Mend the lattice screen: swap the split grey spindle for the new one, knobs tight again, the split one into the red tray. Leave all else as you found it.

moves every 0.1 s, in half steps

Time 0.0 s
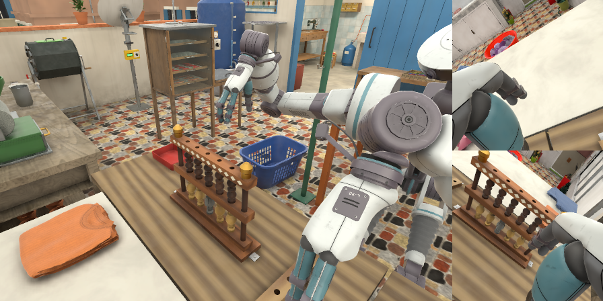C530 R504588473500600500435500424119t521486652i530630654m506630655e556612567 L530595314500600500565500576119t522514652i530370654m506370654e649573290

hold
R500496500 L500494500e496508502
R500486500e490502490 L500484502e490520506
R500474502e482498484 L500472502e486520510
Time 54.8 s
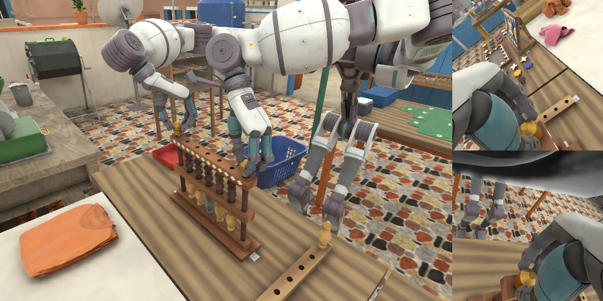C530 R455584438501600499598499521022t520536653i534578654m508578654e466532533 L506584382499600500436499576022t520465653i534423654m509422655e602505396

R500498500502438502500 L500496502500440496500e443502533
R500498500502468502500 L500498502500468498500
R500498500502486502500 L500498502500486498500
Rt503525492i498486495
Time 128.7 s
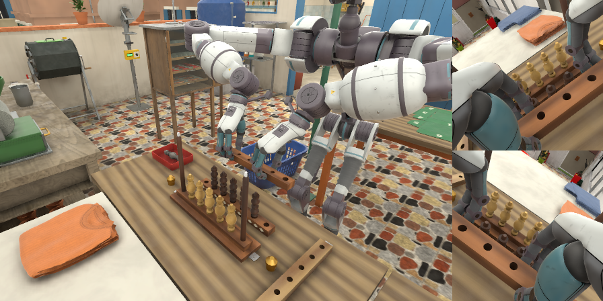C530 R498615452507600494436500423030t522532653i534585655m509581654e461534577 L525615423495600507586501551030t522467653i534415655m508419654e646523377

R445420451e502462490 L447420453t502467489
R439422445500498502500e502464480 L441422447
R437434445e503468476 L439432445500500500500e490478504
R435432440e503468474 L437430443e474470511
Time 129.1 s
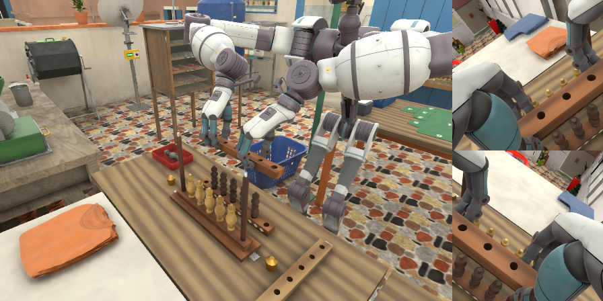C530 R486598441507600495436501423030t522532653i534585655m509581654e462526574 L513598412496600508586500551030t522467653i534414655m508419654e643515379

R435434442e505470470 L437432445i497520494e466462515
R435432444e505472468 L439428445e466466515
R441436449498498502500e505476468 L443436451498500502500e472478511
R449446455e505480470 L451446455t502466488i498521494m500515494e472486509
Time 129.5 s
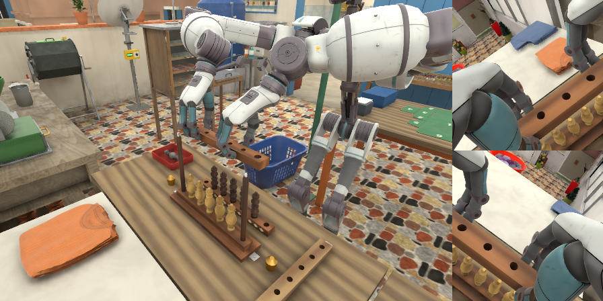C530 R472584430507600495437501422030t522532653i534585655m509581654e463520567 L500584401496600508586500551030t522467653i533414655m508419654e636508382

R463470465 L463468465e476498505
R473486475 L475486475e484500504
R486508488 L488510488
R494516496 L496516496
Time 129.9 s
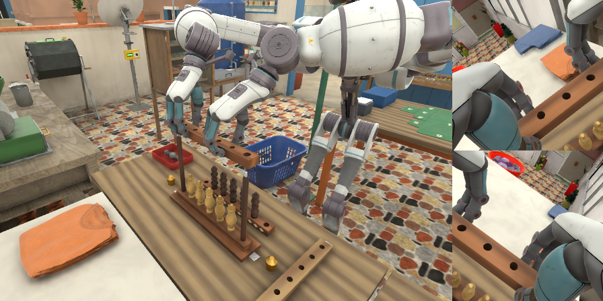C530 R466581424507600495437500422030t522532653i534585655m509581654e463519563 L494580395496600507586500551030t523467653i533414655m509419654e632508383

R500514500 L500512500
L502504500500500500500
L502500500
hold
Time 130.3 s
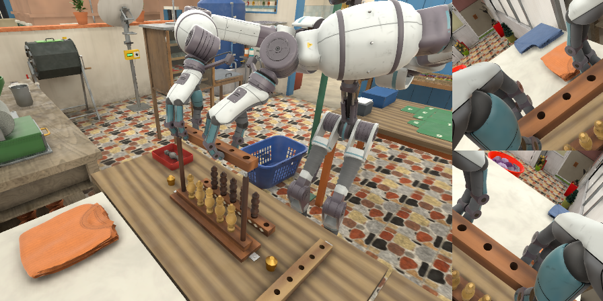C530 R466582424507600494437500422030t522532653i534585655m509581654e463520562 L494582395496600507585500552030t522467653i533414655m509419654e631508383

R500502500
R504506502502500502500 L502508502502504502500t501466488
R506512504502502502500 L504518502
R506522502502502502500 L504528500502504502500
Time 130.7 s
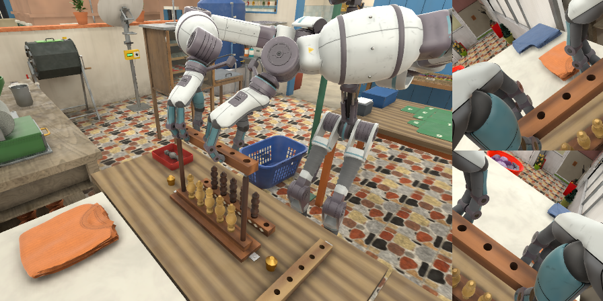C530 R466584425506600495436500423030t522532653i534585655m509581654e463521562 L494585396495600508586500551030t522467653i533414655m509419654e632510382

R504530502 L502530500
R500532500t503531490i498482495e498506494 L500532500e502514496
R498526500 L500526502e498508498
R500514502 L500514502e500500500
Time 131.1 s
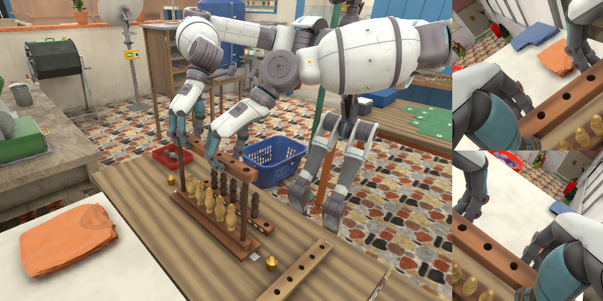C530 R467590425506600495436500423030t522532653i534585655m509581654e463522561 L494591396494599509586501550030t522467653i533414655m509419654e632513382

R502506502 Le498502500
hold
hold
R500512500 L502510502
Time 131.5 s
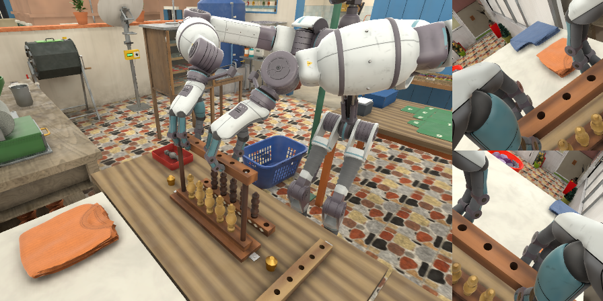C530 R467591425506600495436500423030t522532653i534585655m509581654e463523562 L494591396494599509586501550030t522467653i533414655m509419654e632513382

R500526500 L502526500t500466488
R500550500 L502552500
R500568500e496526492 L500570502e492532494
R502578502e496530492 L500580502e490534494
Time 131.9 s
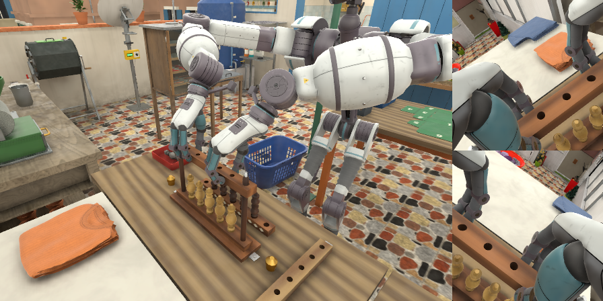C530 R467603425506600496436500423030t522532653i534585655m509581654e462527560 L494603396494599509586500550030t522467653i533414655m509419654e630518381

R502576502e498532488 L502580502e490536492
R502572502e498532488 L502574500e490540494
R502562500 L502562500e494534496
R502546502 L502544502e494524498
